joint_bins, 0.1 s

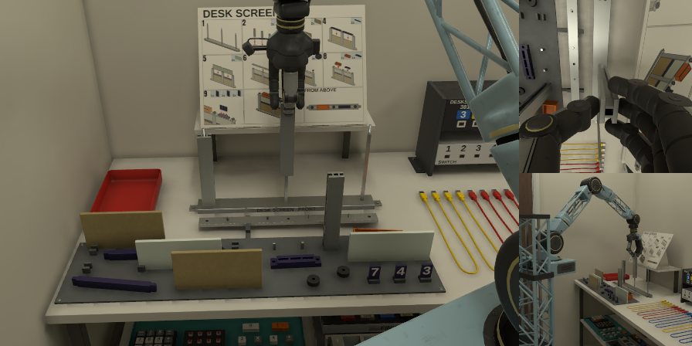R joints 2 39 -7 85 4 52 15, 829 -107 290, 8 -4 -100, 90 -42 9, 16, tips 0 -18 176, 30 11 176, 0 22 179, -30 11 176. Torso joints 566. Base. Camera -116 449 761, 76 -39 -52, -46 -89 -1

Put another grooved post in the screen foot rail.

128 132 128 129 128 123 128 3 128 128 128 128 128 128 128 128 128 128 128 128 128 128 128 128
